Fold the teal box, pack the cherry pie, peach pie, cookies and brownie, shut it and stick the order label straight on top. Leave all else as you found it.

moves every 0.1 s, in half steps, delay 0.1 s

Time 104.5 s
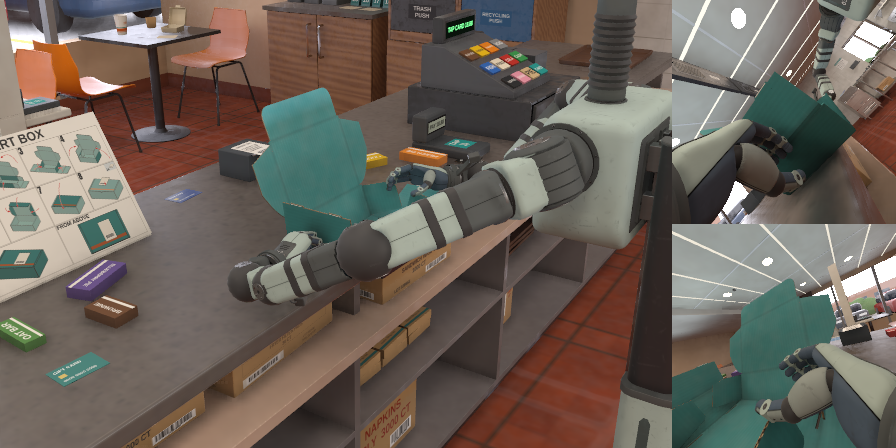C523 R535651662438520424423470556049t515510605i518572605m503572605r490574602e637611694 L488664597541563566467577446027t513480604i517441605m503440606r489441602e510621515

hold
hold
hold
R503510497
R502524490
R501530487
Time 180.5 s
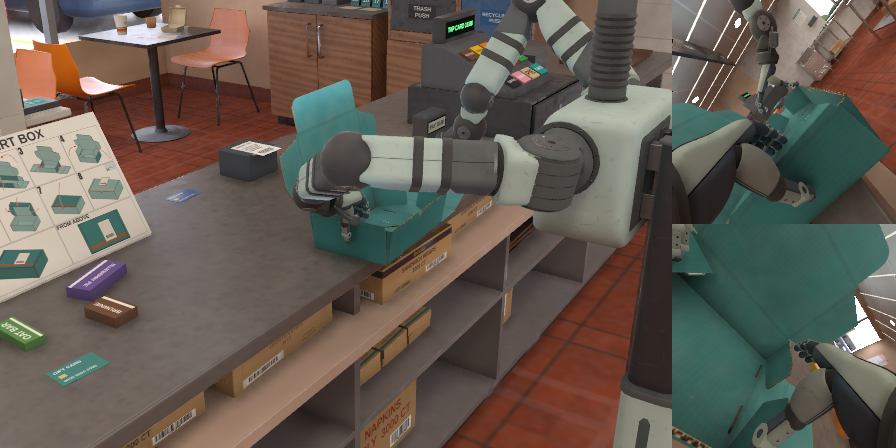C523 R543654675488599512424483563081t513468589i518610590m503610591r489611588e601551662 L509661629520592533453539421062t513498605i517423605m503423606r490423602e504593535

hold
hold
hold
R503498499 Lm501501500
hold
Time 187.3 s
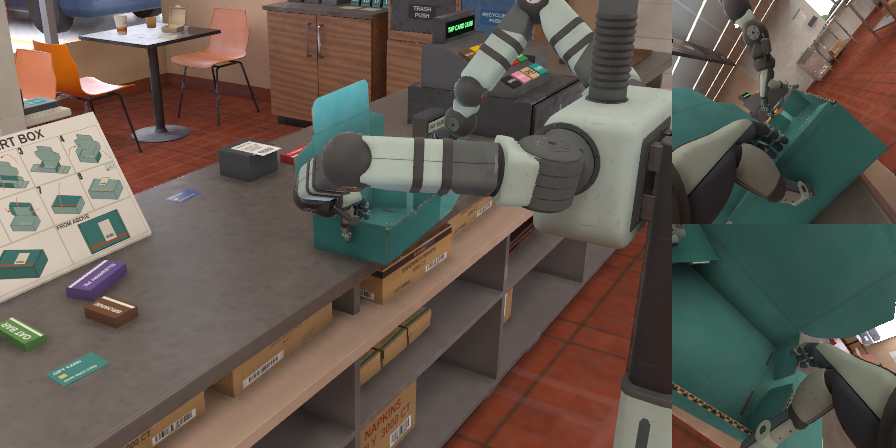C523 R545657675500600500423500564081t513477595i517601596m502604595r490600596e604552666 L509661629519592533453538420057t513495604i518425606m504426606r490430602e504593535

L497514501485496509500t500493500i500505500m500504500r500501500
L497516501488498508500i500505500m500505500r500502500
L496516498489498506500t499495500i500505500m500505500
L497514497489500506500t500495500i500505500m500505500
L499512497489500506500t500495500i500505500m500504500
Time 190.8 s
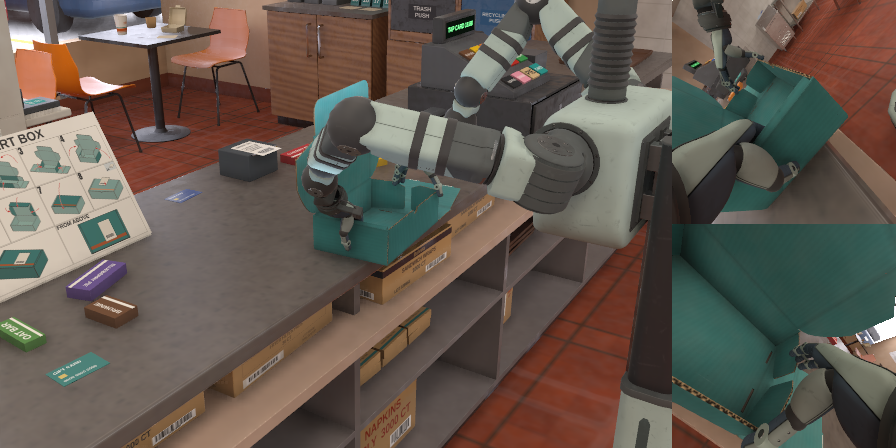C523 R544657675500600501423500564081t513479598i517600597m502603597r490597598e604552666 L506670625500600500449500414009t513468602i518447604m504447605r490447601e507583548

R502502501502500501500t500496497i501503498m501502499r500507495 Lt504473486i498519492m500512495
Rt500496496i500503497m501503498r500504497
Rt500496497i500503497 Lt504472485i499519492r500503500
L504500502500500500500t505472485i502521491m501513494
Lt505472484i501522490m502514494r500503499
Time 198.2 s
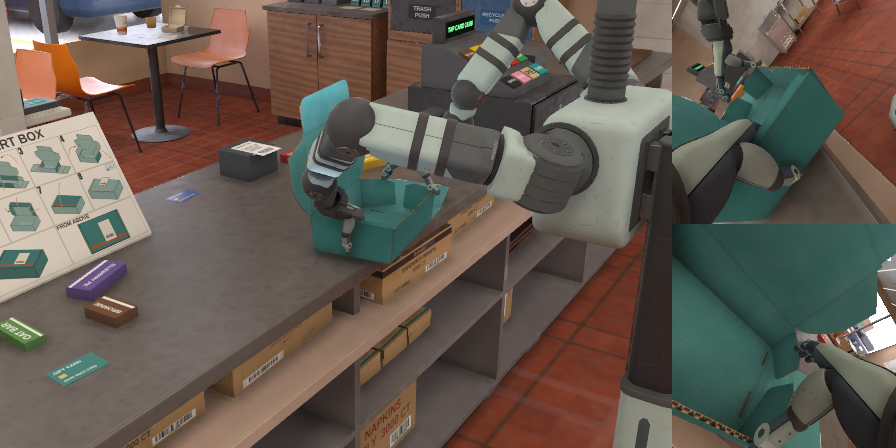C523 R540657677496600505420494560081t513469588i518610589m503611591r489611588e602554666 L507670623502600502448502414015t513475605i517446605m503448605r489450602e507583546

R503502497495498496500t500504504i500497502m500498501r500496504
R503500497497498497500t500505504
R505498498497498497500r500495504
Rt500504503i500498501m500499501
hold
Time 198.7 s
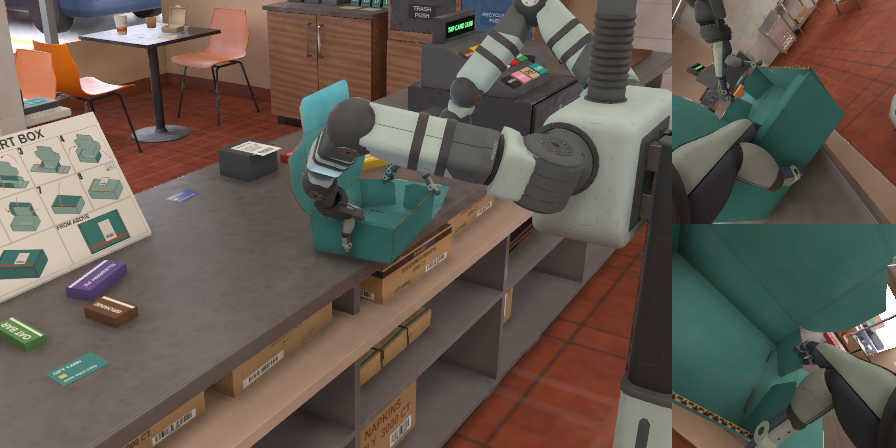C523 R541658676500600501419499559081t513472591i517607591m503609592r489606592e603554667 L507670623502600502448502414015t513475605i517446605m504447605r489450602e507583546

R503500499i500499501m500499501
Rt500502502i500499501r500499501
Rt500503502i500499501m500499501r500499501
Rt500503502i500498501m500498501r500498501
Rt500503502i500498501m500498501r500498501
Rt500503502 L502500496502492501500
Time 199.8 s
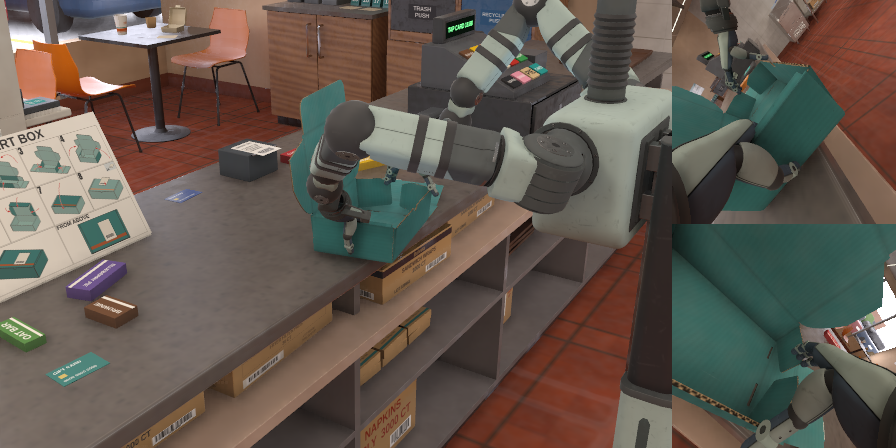C523 R541658676499600501419499559081t513475595i517605594m503606595r490604594e603554667 L507670622501600503459503409004t513468603i518451604m504450604r490451602e506583542

L504498502m500511495
Lt503467479
Li496519491
Li497520490
hold
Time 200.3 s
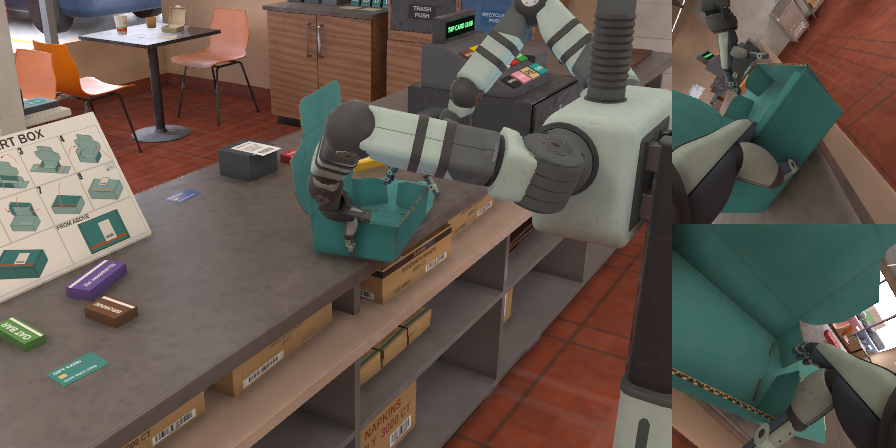C523 R541658676499600501419499559081t513473593i517606594m503606595r490606592e603554667 L507670622501600503459503409003t514467603i518451604m502452604r490452601e506583542

L501508498503500499500t503473485i499516493m502508496r500504499
L501526498508500497500t502477489i500513495m502507497r500503499
L501534498508500497500t501481491i500511495m501505497r500502500
L502536496505500498500t501481492i501509497m500503499r500501500
L502538496t501483492i500508497
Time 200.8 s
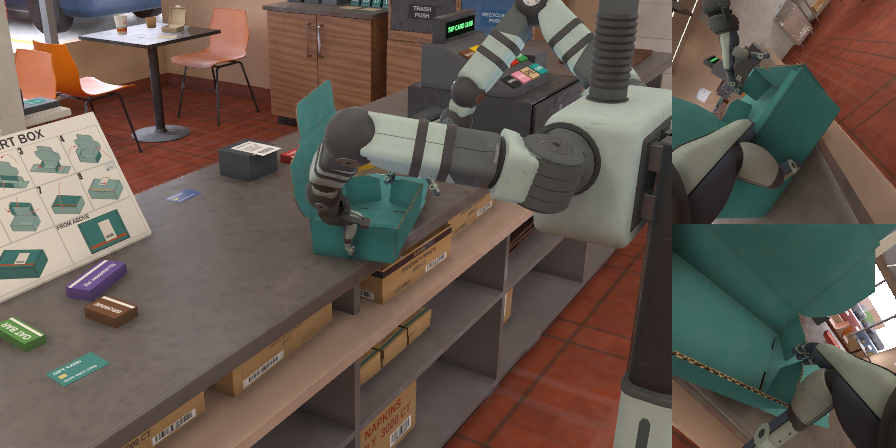C523 R541657675499600501419499559081t513473593i517606594m503606595r490606592e603554667 L507672623502600508458508409003t514468603i517452604m504453603r490454601e506585541

L502536496499500497500t501484494i500506498m500502500
L502536496
Lt500485494m500501499
Lt500485494i500505498
L502536494
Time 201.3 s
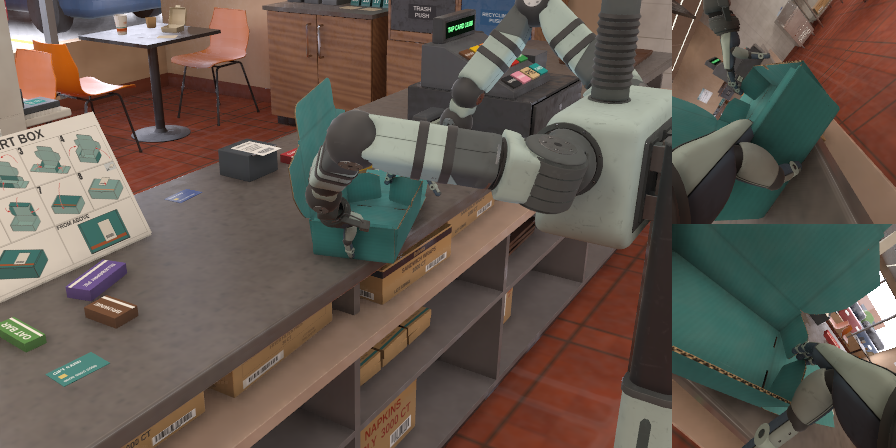C523 R541658676499600501419499559081t513473593i517606594m504606595r490606592e603554667 L507673623503600509458509410004t515470603i517452604m504453603r490454601e506587541

Lt500485495i500504499m500501500
L502536494
Lt500485495
hold
hold
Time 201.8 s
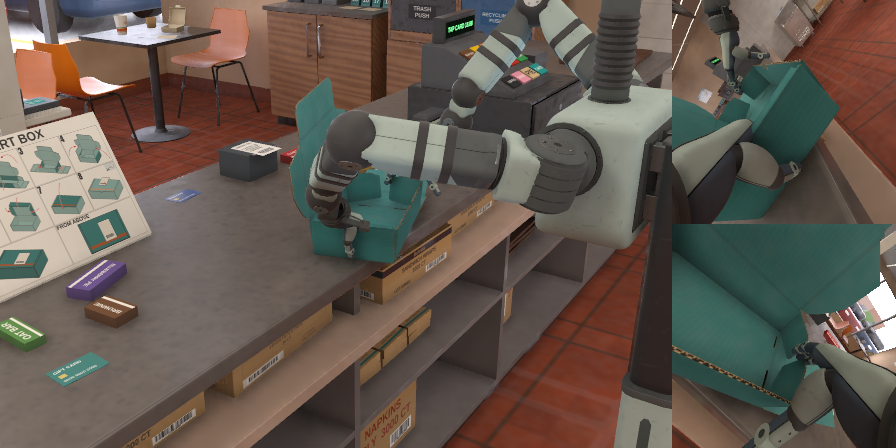C523 R541658676499600501419499559081t513473593i517606594m504606595r490606592e603554667 L507673623503600509458509410005t515470604i517452604m504453604r490454601e506587542

Lt500485495
L500536494
hold
hold
hold
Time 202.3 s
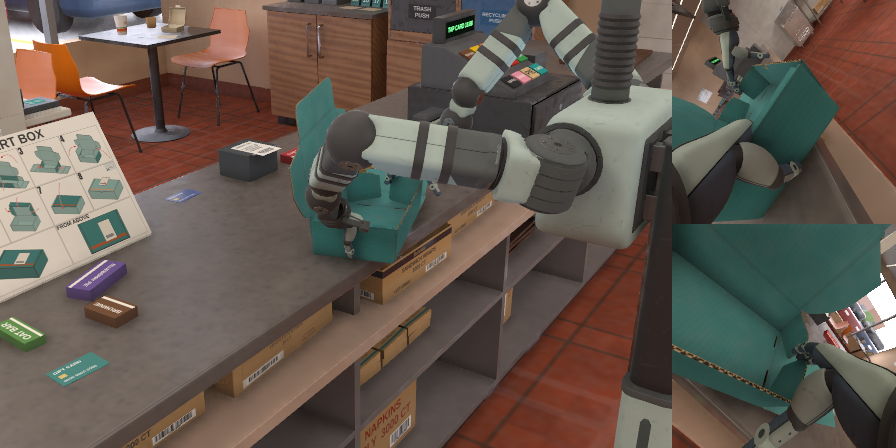C523 R542657676499600501419499559081t513473593i517606594m504606595r490606592e603554667 L507673623503600509458509410005t515470604i517452604m504453604r490454601e506587542

L502536494
hold
hold
hold
hold
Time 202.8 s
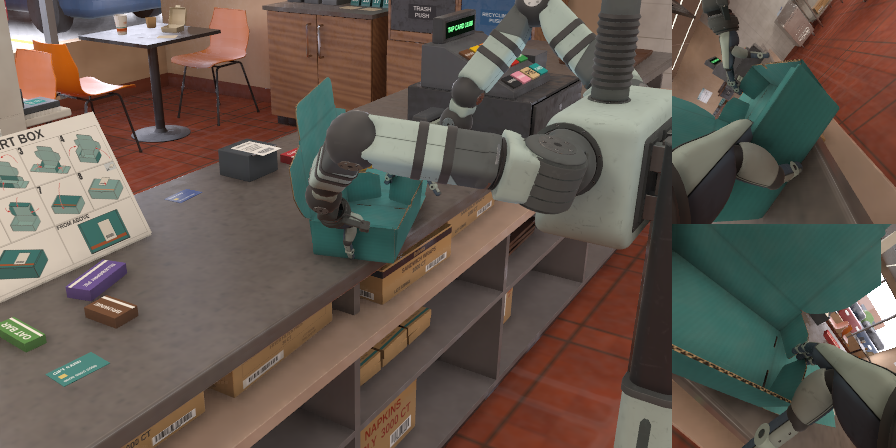C523 R541657676499600501419499559081t513473593i517606594m504606595r490606592e603554667 L507673623503600509458509410005t514470604i517453604m504453604r490454601e506587542

R499480502t500499499i500501499m500502499r500501499 L501528492494500500500t500483493i500505498
R499458502t500496495i500504496m500505496r500505496 L501522492491500501500t501481492i500506497m500502499
R499446502t500496496 L503514493490500502500t501480492i500509497m500504499
R500448500 L503508493490500502500t501480492
R501466498t500499499r500501499 L503502493491500501500
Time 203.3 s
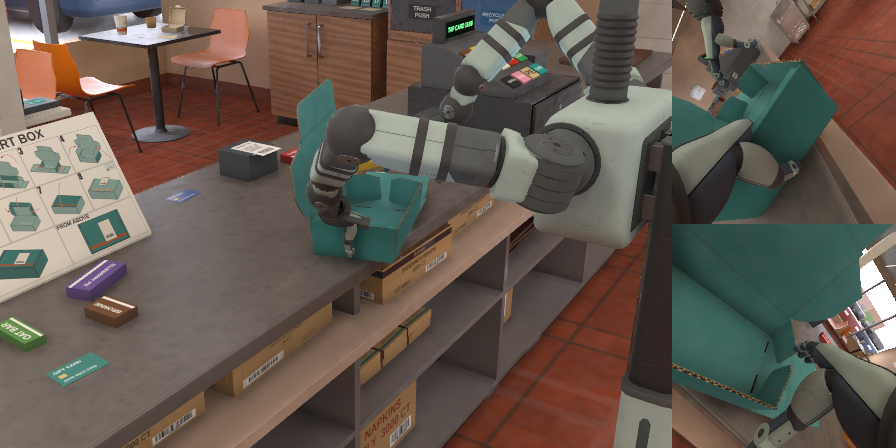C523 R541649676499600501419499559081t513469590i517609590m504610591r489611588e607550665 L507673623501600504458504409004t515468603i518451604m503452604r490454601e506585543

L504498491493500501500
L503498493r500502499
L499498497497502501500
L488498503500506500500
L478498510500512500500
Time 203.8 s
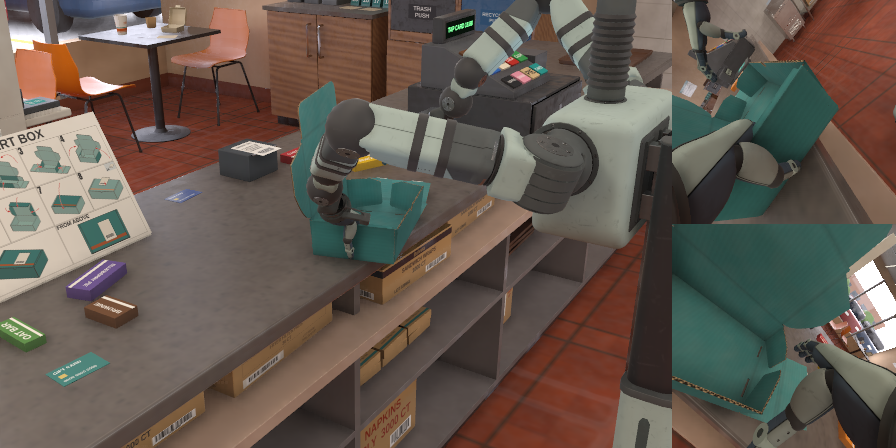C523 R541646676499600501419499559081t513469589i517610590m504611591r489611588e609547664 L506673622500600499457499410004t514468604i518451605m503452605r489453601e507583544

L472500514500514500500
L470498515500514500500
L470498515500514500500
L470498514500514500500
L471500512500512500500
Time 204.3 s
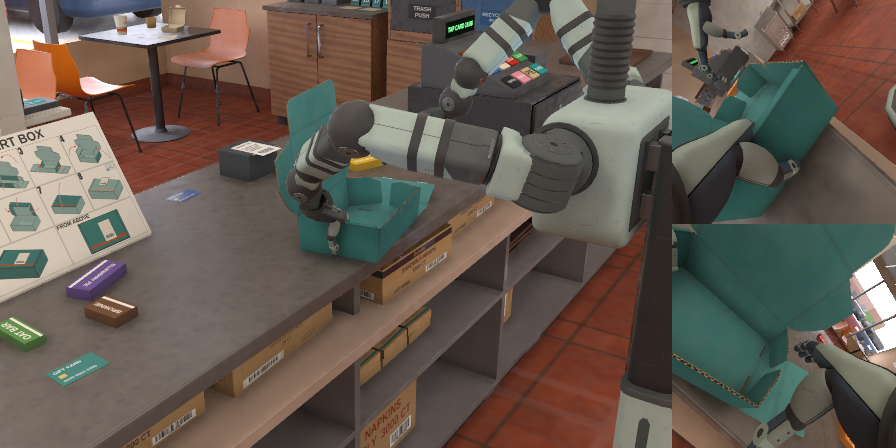C523 R541647676500600501419499559081t513469589i517610590m504611591r489611588e609547664 L498673626501600499446500416004t515468604i518451605m503452605r489454601e508585551

L473498512502512501500
L486498507
L495498502
hold
hold
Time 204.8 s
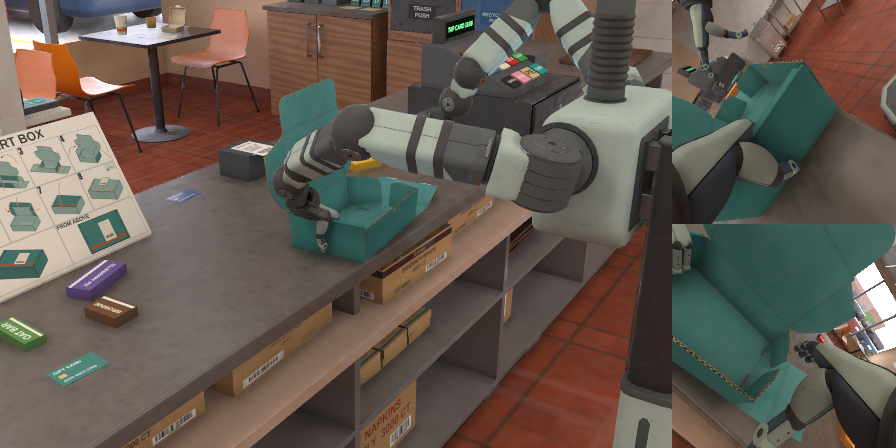C523 R541647676500600501419499559081t513469589i517610590m504611591r489611588e609547664 L493673628501600500441500420004t515468604i518451605m503452605r489454601e509588557

R482512506503506503500 Lt500483493i499509496m500505497r501501500
R461524514507510505500 Lt500487495i499507497m500504498
R457532514507510505500 Lt500489496i500506498m500503498
R465532511504508506500 L501500498t500491497i500505499r499500500
R480530507504506506500 Lt499492497i500504499m501502499
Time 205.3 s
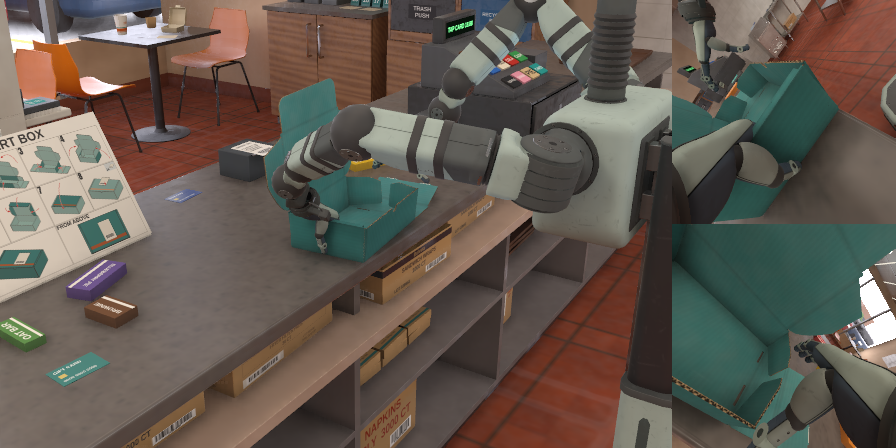C523 R534652679497600505423495563081t513469589i517610590m504611591r489611588e602551663 L493673628501600500441500419005t514469604i517451605m503452604r490453602e509588557

R493526506
R497520503499500497500 Lt499493497
R497516503494500493500t500501502i500498502m500498502r500498502 Lt500493498i500503499r501501500
R497510503493500495500t500502502i500499501m500499501 L501496498503498497500m500502499
R499504502495498496500t500504503i500498502m500498501r500495504 L501492498509496495500t500494498
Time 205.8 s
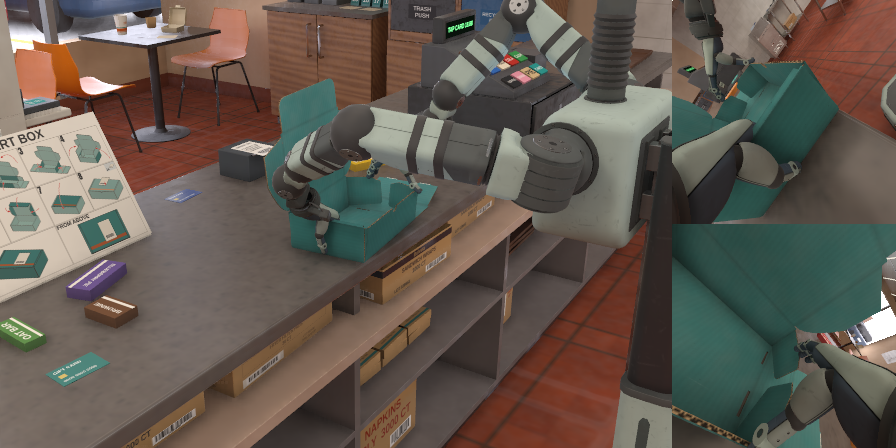C523 R531657680498600503424496565081t513469590i517609591m503610591r489610589e596556663 L493673628501600500441500419006t514470604i517451605m504452604r489453602e509588556

R500502500497498497500t500505503i500498501r500495504 L502492496511494494500m500501500
Rm500498501 L502490496511492494500
R503502499498500499500t500504503i500498501r500497502 L502490496511492494500i500502499
R503500499 L502488496511494494500
Rt500503502m500499501 L503492497509498495500i500500499
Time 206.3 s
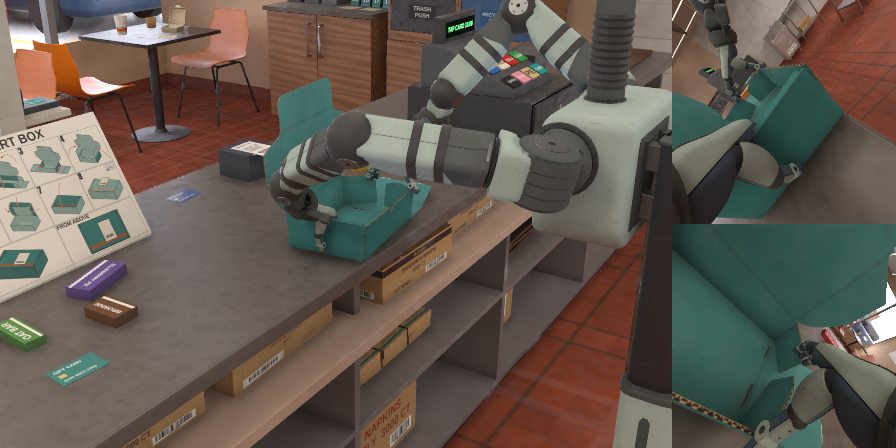C523 R531658680500600501423500564081t513473592i517606592m503608592r490604593e597557664 L493671627506599508446510416008t514472605i517452604m504453604r490454602e507589551

Rt500502502i500499501m500499501r500499501 L503494499
Rt500502502i500499501m500499501r500501499 Lt500490497
Rt500502502i500498502m500498501r500504497 Li500502500
Rt500496498i501501500m500500501 L503498499500500500500t500493498
hold
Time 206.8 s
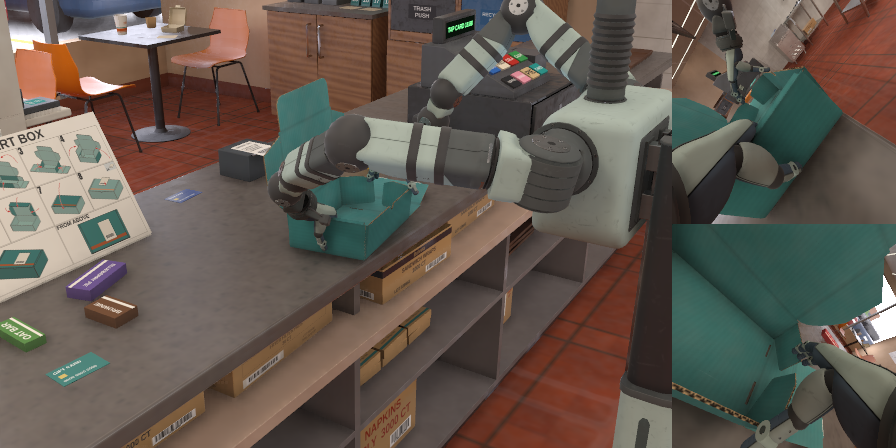C523 R531658680500600501423499564081t513476595i517605594m503607594r490606592e597557664 L493670627507599511447513416006t514470604i517450604m504452605r490453602e506590549

L502498501502500501500i500503499
R504498500 Lm500502499
hold
hold
R502472501
R500446500500496500500 Lt501493498
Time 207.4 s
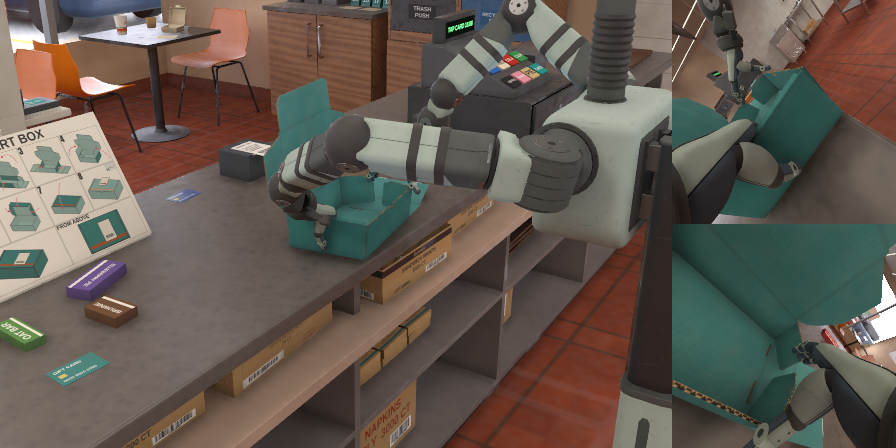C523 R531658680500600501423499564081t513472593i518606593m503607594r490608591e597557664 L493670628507599512447514416006t514470604i518451604m504452605r490453602e506590549

R490446493499476502500
R481466490500454500500
R473478491500444500500
R471480492500442500500
R471482492498442499500
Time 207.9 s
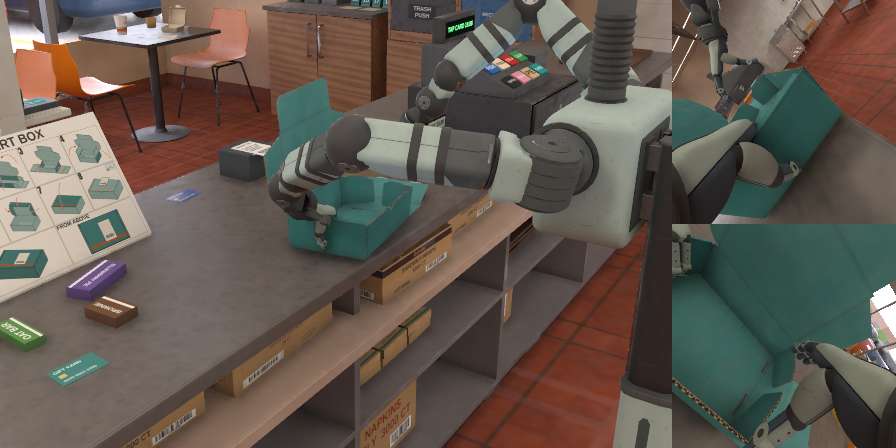C523 R527648679500600501409499541081t513472593i518606593m503607594r490608591e603553665 L493670627507599512447514416006t514470604i518451604m504452605r490453602e506590549

R472480490497442501500
R471480488499442502500
R474482489499444502500
R483488493500464500500
hold
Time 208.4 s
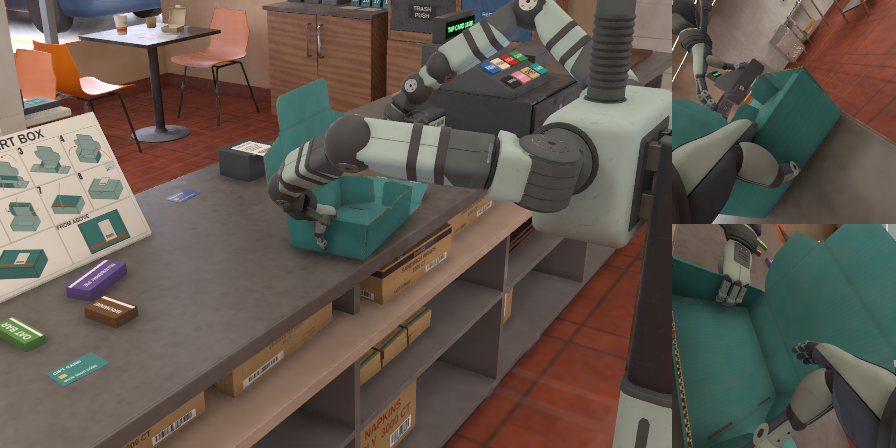C523 R519643676500600500401500490081t513472593i518606593m503607594r490608591e603557669 L493670628507599512447514416006t514470604i518451604m504452605r490453602e506590549

hold
hold
hold
hold
R503498499t500501500i500499501
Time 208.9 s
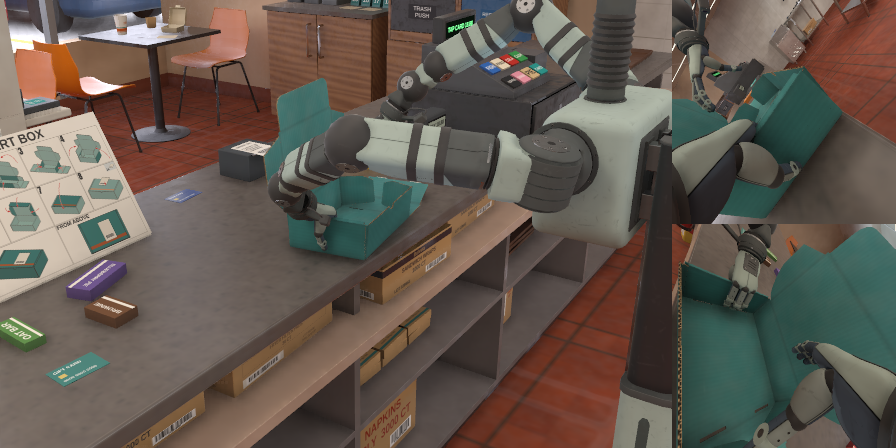C523 R518642676500600500401500484081t513472593i518606593m503607594r490608591e602557670 L493670628507599512447514416006t514470604i518451604m504452605r490453602e506590549

Rt500504503i500496504m500497502r500499501
Rt500510507i500487509m500492506r500495504
Rt498514509m500490508r500492507
Rt499514507i500489506m500487508r500489508
Rt500510504i500494503r500487508
Rt501505502i500495502m500492503
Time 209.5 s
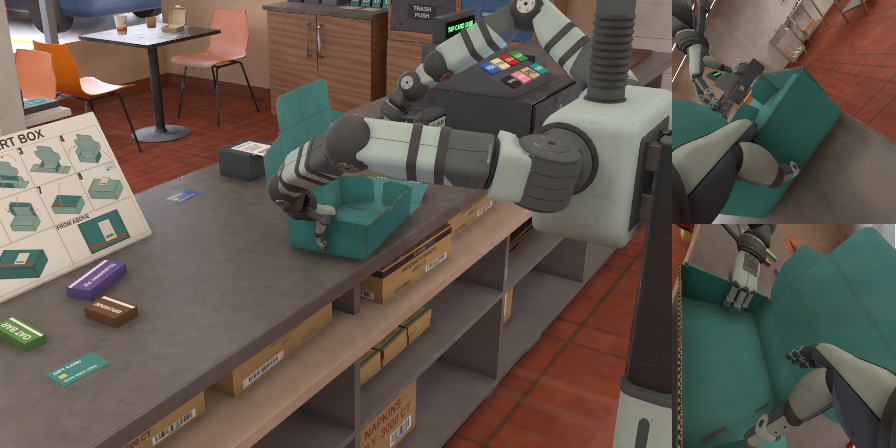C523 R518642676500600500401500484081t512486602i518593602m503595603r490598598e603557670 L493670628507599512447514416006t514470604i518451604m504452605r490453602e506590549

Rt502502501i500496502m500496502r500494503
hold
Rt500501500
R500500496500494500500t499505501i500495501m500497500r500497500
R489508485500474500500m500495500r500495500
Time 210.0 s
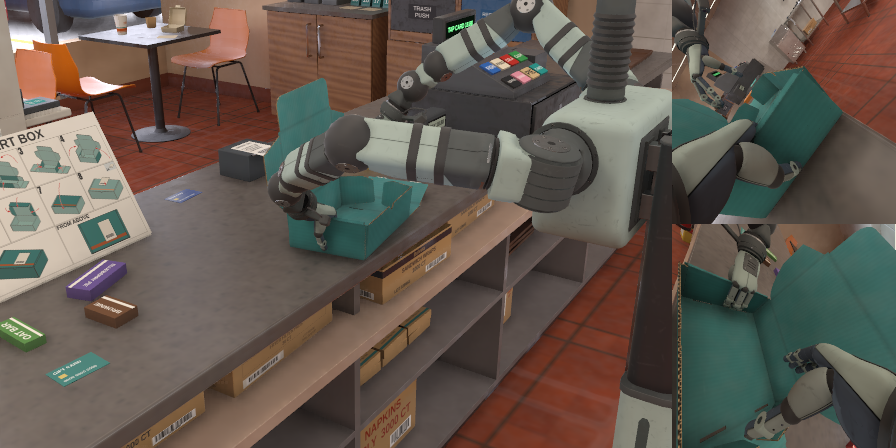C523 R518642676500600500401500484081t514490603i518588604m503590605r490590602e603557670 L493670628507599512447514416006t514470604i518451604m504452605r490453602e506590549

R480514476500454500500t499506501i500495501r500495500
R477518473500446500500i500496500m500495500r500495500
R477518473499446502500t500505500i500495500m500495500r500495500
R478518471499446502500t500504500i500496500m500495500r500495500
R479522472500452500500t500505500i500496500m500495500r500495500 Li500504499m500501500
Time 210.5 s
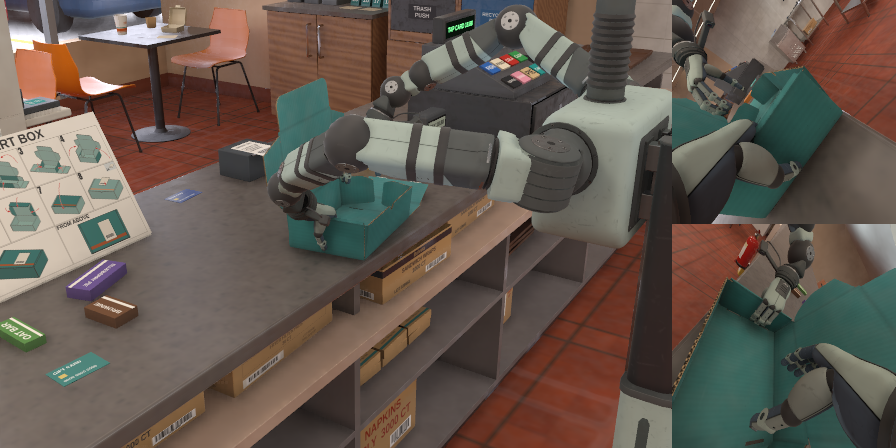C523 R512647670500600500416500446070t513498604i518580605m503582605r490582602e595565670 L493670628507599512447514416006t514470604i518451604m504452605r490453602e506590549

R487540479500466500500m500495500r500495500
R494560489500480500500t500508501i500496500m500498500
R500574496t500501500i500499500m500499500r500499500
R503580499m500499500
R504574500
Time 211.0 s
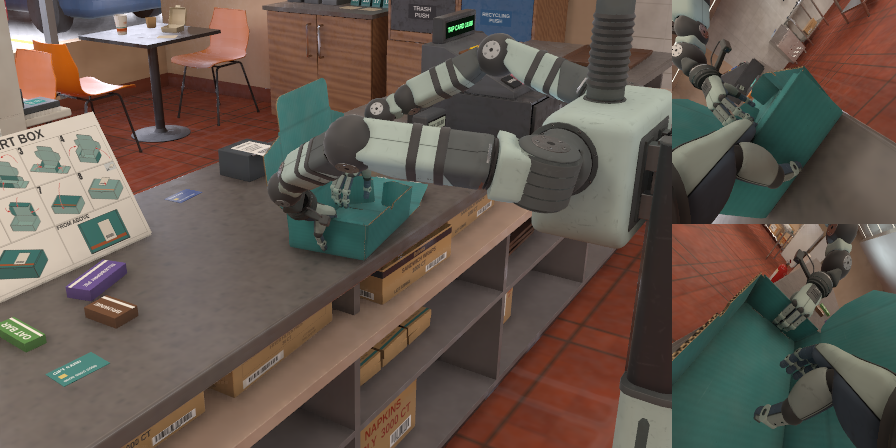C523 R509661666500600500431500428060t513504605i518576605m503578605r490577602e587580669 L493670628507599512447514416006t514470604i518451605m504452605r490453602e506590549

R505558498
R503532499
hold
hold
hold
R505504498
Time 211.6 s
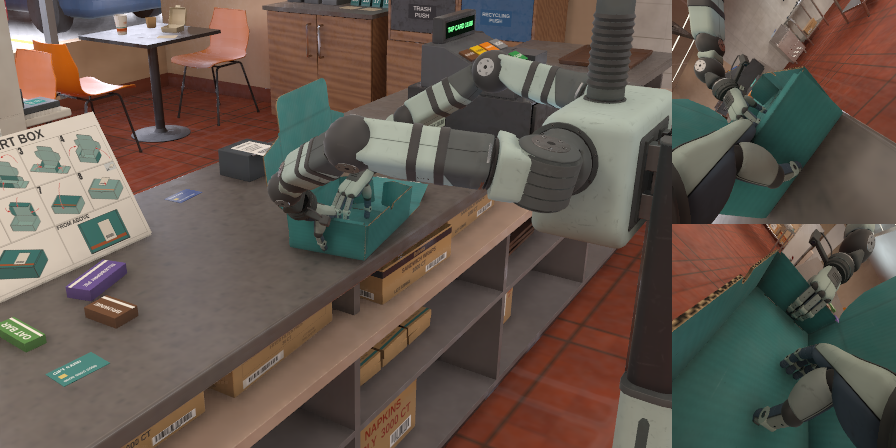C523 R509671666500600500430500428061t513502604i518576605m504576605r490577602e585589669 L493670628507599512447514416006t514470604i518451605m504452605r490453602e506590549

R505508498
R504510500
R504510500
R504510500
R504512500
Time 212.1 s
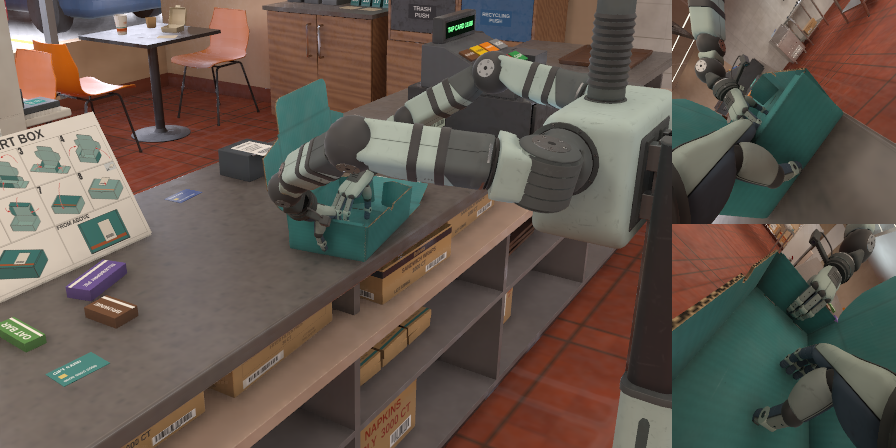C523 R509671666499600500430499428061t513502604i518576605m504576605r490577602e585589669 L493671627507599512447514416006t514470604i518451605m504452605r490453602e506590549

hold
Rm499501501
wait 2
L502502501t502490497i499505498m500503499
R504514500 L503514499t502489497i499506498
Rm499502501 L503526499t501489496
Ri499501500 L503534499
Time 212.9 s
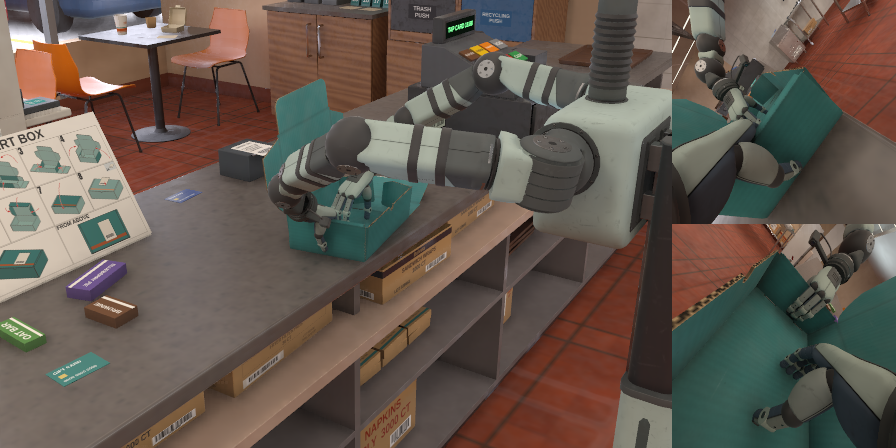C523 R509671666499600500430499428062t513502604i518576605m503576605r490577602e584590669 L493671627507599513447514417005t515469604i517451605m504452605r490453602e506591549

Rt500501501 L503536499
R504516502 L503538499t498490497i500505499
L503540497
R502518501t501499500i501501500 L503540497
Rt501505500i501498500m501499500 L503542497
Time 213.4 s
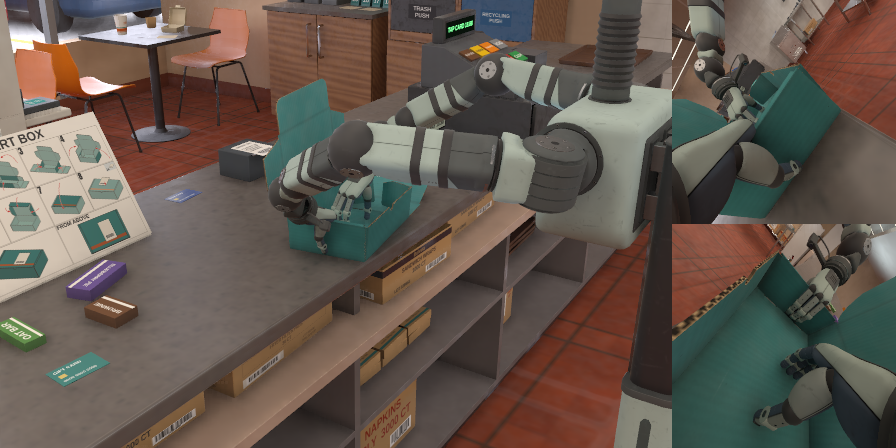C523 R509671666499600500430499428062t511502605i517577605m502576605r490577602e584590669 L493672628507599514447515417005t515469604i517451605m504453605r490453602e506593550

Rt502512500i500493500m501497500 L503544497
Rt502520499i500489500m501495500
Rt502518499i500491500
Rt502513500i500495500m501497500
Rt501505500i500499500m500501500
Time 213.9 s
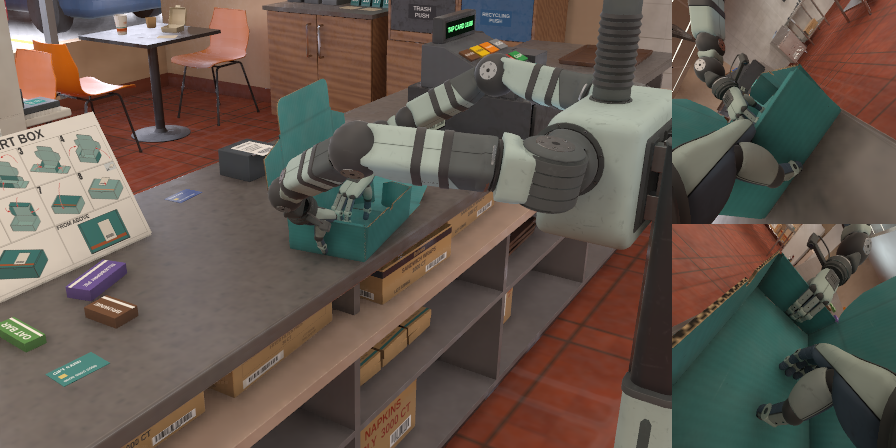C523 R509671666499600501430500428050t512509605i517571605m503572605r490577602e584591669 L493672628507599514447516417005t515470604i517452605m504453605r490454602e506593550

Rt501501500i500501500m500503500 L503544497
Rt501499500i500502500
Rt501498500i500503500m500503500
Rt501497500
Rt501496500
Ri500504500
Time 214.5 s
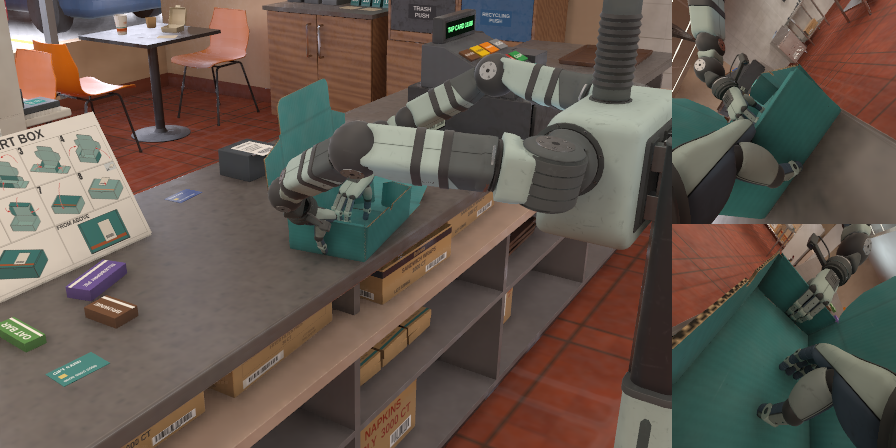C523 R509671666499600500430500428052t511508604i517571605m503575605r490577602e584591669 L493672628507599514447516417005t515470604i517452605m504453605r490454602e506593550

hold
R501516503t501496500 L503542497t499486495i500506498m500503499r500501499
R501512503 L502532494t500481493i500508497m500504498r500502499
R500508504i501505500 L503522493t500481492
L503512493i500509496
R504506500500502500500 L501504492498502499500
R509506493500510500500t499496500 L492502492498510499500
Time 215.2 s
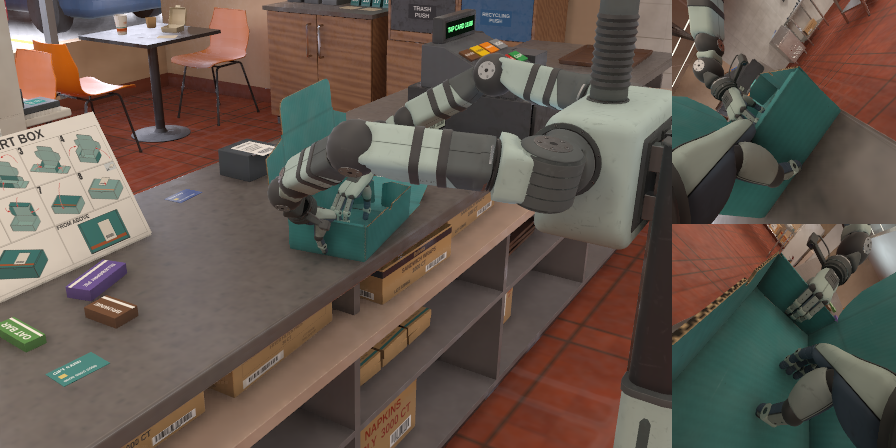C523 R508671666500600500430500428055t513508604i518574605m504575605r490577602e584590669 L493672627507599513447515417004t515468604i517451605m504452605r490453602e506592550

R512506488500520500500 L483504493498518499500t500483493
R514506482500524500500 L476504494500522500500
R511506483500520500500 L479504493500520500500
R508506491500512500500 L487504495
R506506496 L495504496498504499500
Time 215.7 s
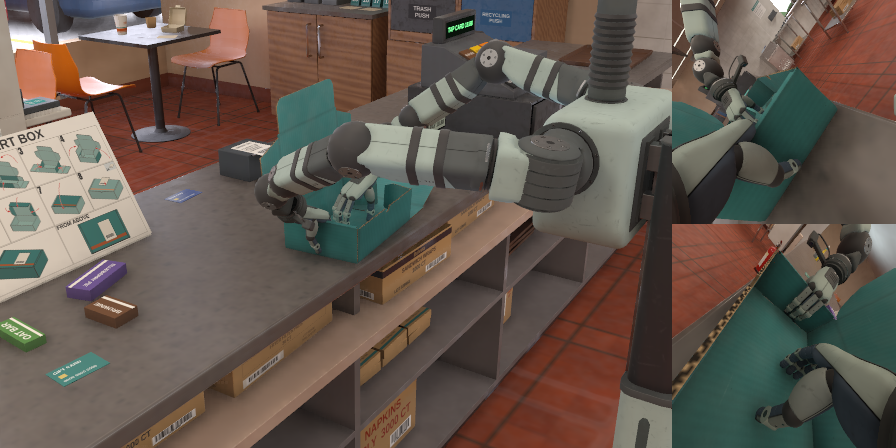C523 R510672664499600500421500439058t511505604i518576605m503576605r490577602e586583669 L489672627509599512435515425004t515467604i518450605m504452605r490454602e507595555

hold
hold
hold
R507506494 L503504493 B502500500
R512506492 L507504488 B505499501
R515506489499502497500 L513504486 B508498502
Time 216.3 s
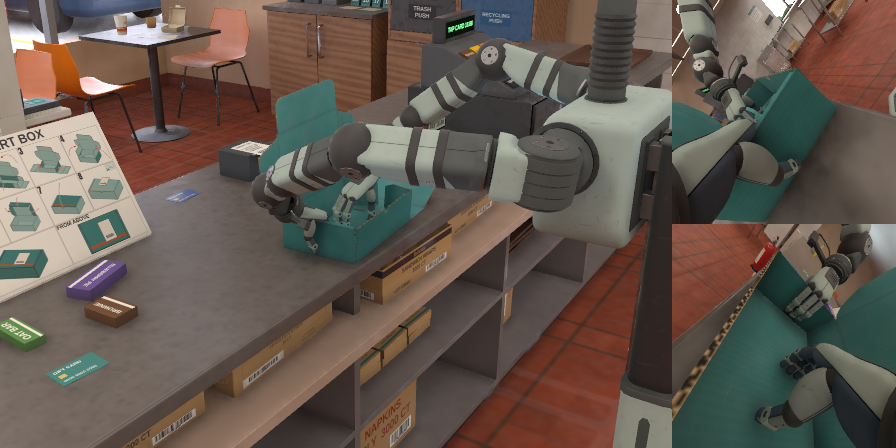C523 R510672663499600500420499440059t511504604i518576605m503576605r490577602e586582669 L489672627509599511434514427004t515467604i518450605m504452605r490454602e507595556

R519506486 L516504483 B510497502
R522506483 L517504481 B512496502
R525506482 L520504478 B514496503
R527506481500502500500 L522504479500502500500 B514496503
R526506480 L522504479 B514497503
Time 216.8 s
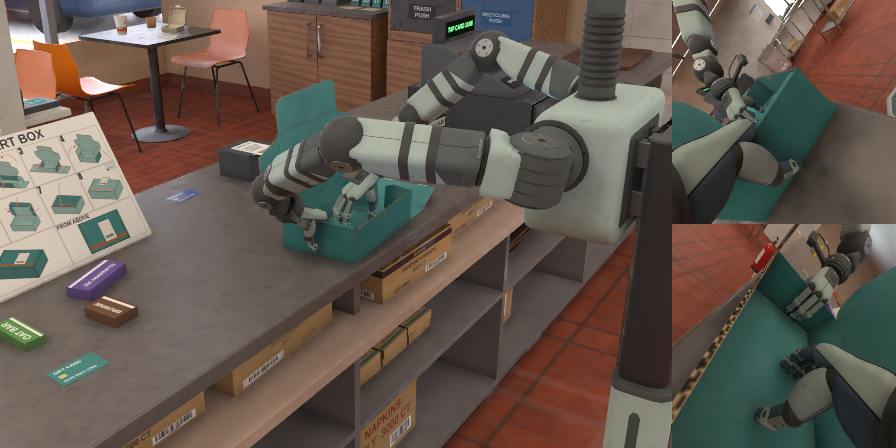C523 R510672663500600500420500440059t512504604i518576605m503576605r490577602e583579673 L489672627509599511434514426004t515467604i518450605m504452605r490454602e503592555

R526504480 L520504478 B514497503
R523504482 L517504479498500499500 B513497502
R520504484 L515504480 B511497502
R516504487 L513504484t498484494i499512496m500506497 B509497502
R512504492 L507504488 B506498501
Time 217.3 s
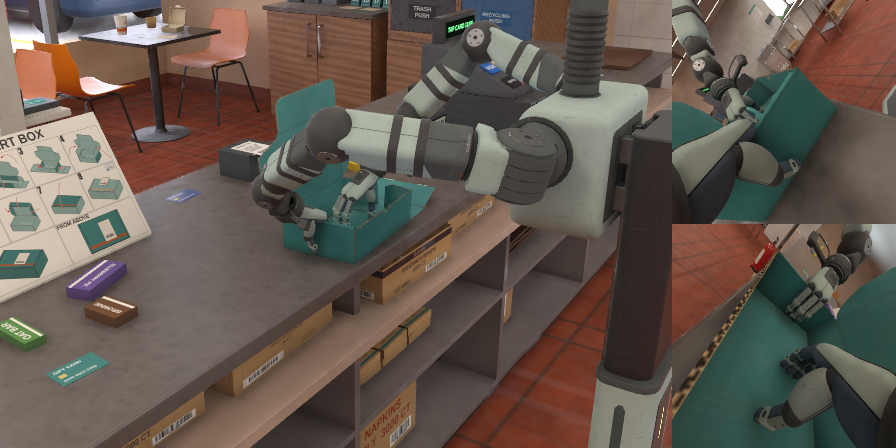C523 R510672663499600500420499440060t512503604i518576605m503575605r490577602e579574678 L489672627509599511434514426004t515467604i518450605m504452605r490454602e498588554

R507504494 L503504493
hold
hold
hold
R500500500500500500500 L502500501500500500500
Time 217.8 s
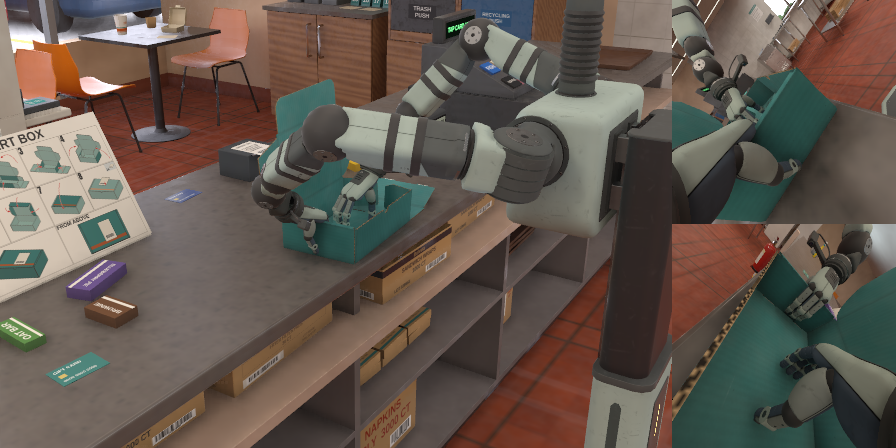C523 R510672663499600500420500440060t512504604i518576605m503575605r490577602e578573679 L489672627509599511434514426004t515468604i517450605m503452605r490454602e497587554

hold
L501500498
R503500499
Lt499488495i500509497m501504498
Lt500496498i500503499m500501499r500501500
L503500499t500501500i500499500m500499500r500499500
hold
Lt500501500i500499500m500499500r500499500
Lm500499500r500498500
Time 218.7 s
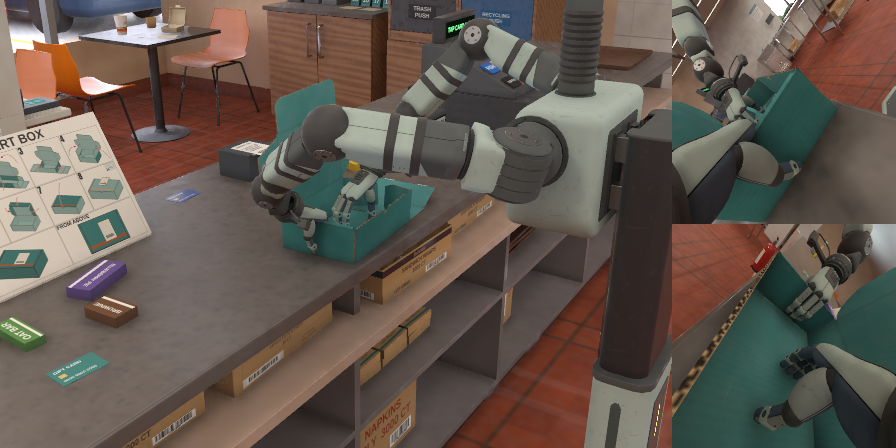C523 R510672663499600500420500440059t512504604i518576605m503575605r490577602e578573679 L489672627509599511434514426007t515470604i517449606m503451605r490453602e497587554

Lt500503500i500497500m500497500r500497500
Lt499507500i500493499m500494500r500492500
Lt498507500i501493499m500494500r500492500
Li501497500
Li501501500
